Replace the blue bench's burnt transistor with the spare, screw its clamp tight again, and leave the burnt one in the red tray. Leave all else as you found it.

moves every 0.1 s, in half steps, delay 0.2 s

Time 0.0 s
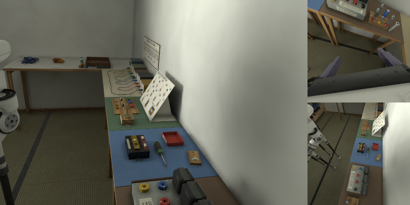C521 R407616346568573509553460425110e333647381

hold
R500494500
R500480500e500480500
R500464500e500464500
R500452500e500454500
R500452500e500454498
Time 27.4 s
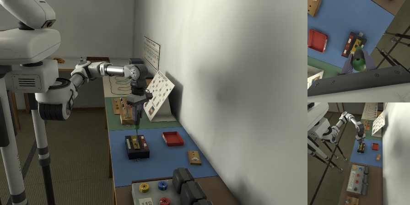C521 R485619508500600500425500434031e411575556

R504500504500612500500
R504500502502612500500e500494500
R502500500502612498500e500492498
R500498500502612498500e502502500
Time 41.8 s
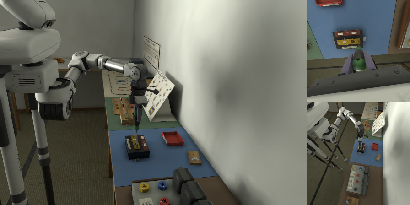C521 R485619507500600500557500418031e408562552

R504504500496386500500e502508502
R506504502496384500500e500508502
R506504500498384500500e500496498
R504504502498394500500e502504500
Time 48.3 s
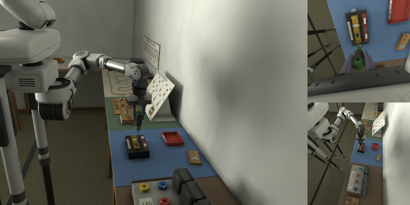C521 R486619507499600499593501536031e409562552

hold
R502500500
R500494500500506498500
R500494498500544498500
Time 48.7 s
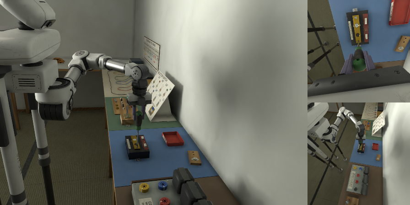C521 R486619507500600500593500536031e409562552

R498496496502586498500
R496500496502608498500
R498500498502612500500e512548514
R498500500502612500500
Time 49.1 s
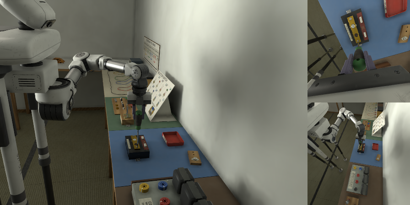C521 R486618507500600500600500495031e410567554

R498500500502612500500
R494500504500612498500e500524504
R494500504500612498500e494510502
R496500502502612498500e498510502
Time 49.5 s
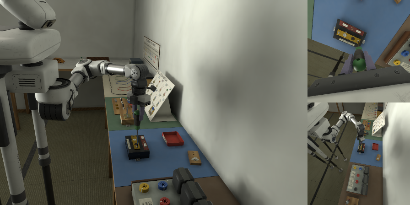C521 R485618506500600500564500423031e411575556

R500500502502614500500e498496500
R502500502502614500500e498496500
R498498506500612498500e494488496
R498500506500612498500
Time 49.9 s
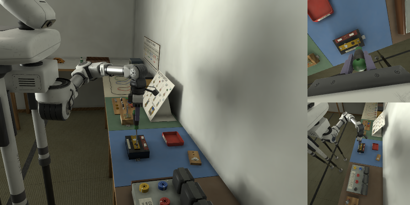C521 R485618507500600500487500401031e411575556

R498500504502612498500e498496498
R504500502502612500500e504500500
R504498502502612500500e502496500
R502500500502614498500e502502500
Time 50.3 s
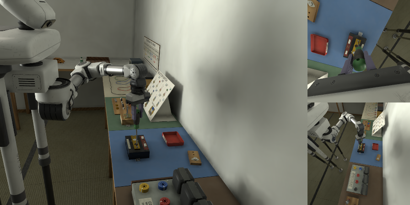C521 R484618508500600500418500442031e410575556

R502500502502614498500e500506502
R504500500502612500500e502496500
R506500500502612500500e506500500
R502500500502612498500e500492498
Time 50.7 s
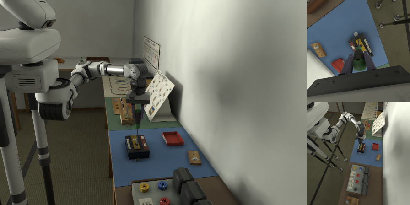C521 R485618508500600500402500521031e411575556

R502500502500612498500e502500498
R504498498502612500500e506506502
R504500496502606500500e508496498
R504504496502568500500
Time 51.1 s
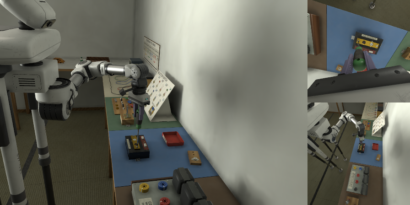C521 R486618508500600499449501586031e412576556

R500508500500518500500
R498506504498458500500
R498506506498412500500e482468493
R496504502500390500500
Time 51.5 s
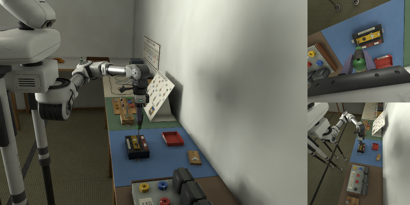C521 R486619508500600500482500598031e411575555

R498504502500386502500e488470494
R496504500500386502500
R496504498500386502500
R496504498500386502500
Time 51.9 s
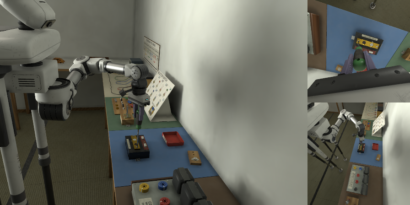C521 R486619509500600499418501557031e408567554

R496504500498386502500e494488496
R498504498498386502500e496496500
R498504498498386502500e500506502
R498504496498384502500e496496500
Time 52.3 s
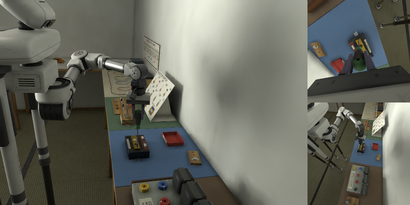C521 R485619508500600500402500479031e407562552

R494504496498384500500e500506500
R498504496498386502500e500496498
R500504494498386502500e504504502
R502504494498386502500e506496498
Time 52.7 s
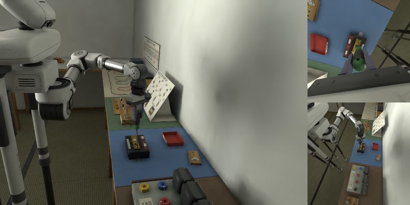C521 R484619508501600500450500414031e406562552

R502504496498386502500e506506502
R502504494498386500500e502498500
R502504496498386500500e504506502
R504504496498384500500e504506502
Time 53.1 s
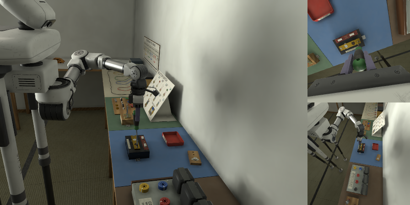C521 R485619507500600500529500404031e408561552

R504504500496384500500e504514504
R504504500496386500500e502502500
R504504498498386500500e500500500
R504504500498386500500e504510502
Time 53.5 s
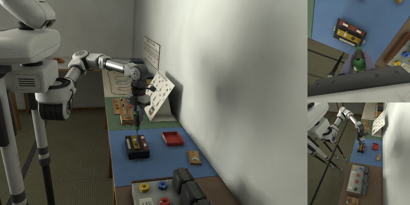C521 R485619507500600500594500466031e409562552

R504504502498392500500
R504504502498430500500
hold
hold
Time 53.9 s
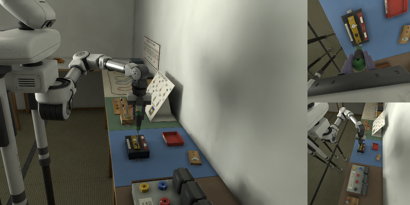C521 R486619507500600500595500532031e409560552

hold
R500490500
R500478500500506498500
R496474506500530498500
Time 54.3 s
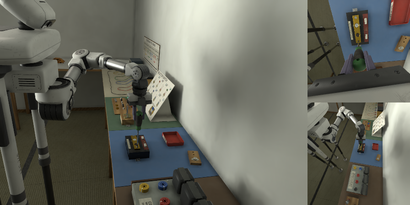C521 R486619507500600500593500536031e409560551

R496480514500558500500e496530512
R493490518500584500500
R493496518502598500500
R491498522502604498500
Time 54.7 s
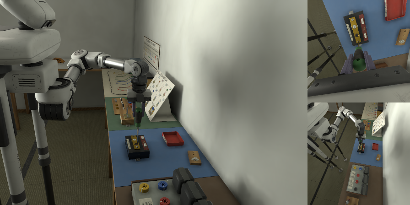C521 R486614509500600499600500507031e408565553

R489500522502606498500
R489500522502606498500e482518505
R491500522502606500500e482504501
R491500524502606500500e480496499
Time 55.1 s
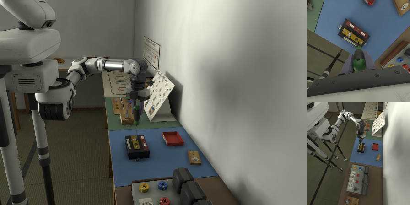C521 R483614513501600500577499436031e405572555

R493500524502606500500e480502501
R493500524502606500500e480496499
R493500524502608500500e480502501
R491500530500608498500e480498497
